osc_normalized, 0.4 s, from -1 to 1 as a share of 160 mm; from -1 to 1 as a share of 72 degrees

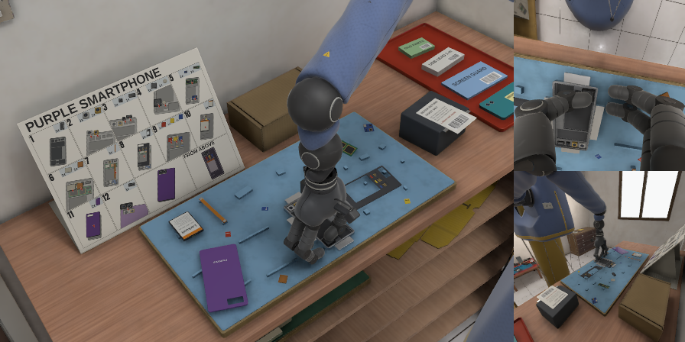R 547 40 27, 1 -1 -100, 0 100 -1, 22, tips 0 -23 158, 15 22 160, -15 21 160. Camera -46 645 1034, 58 -45 -68, -67 -74 -8

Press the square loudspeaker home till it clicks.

[-0.001, -0.007, -0.096, 0.000, 0.000, 0.000, 0.70, 0.000, 0.002, 0.006, 0.000, 0.000, 0.000, 0.000, 0.000, 0.000]
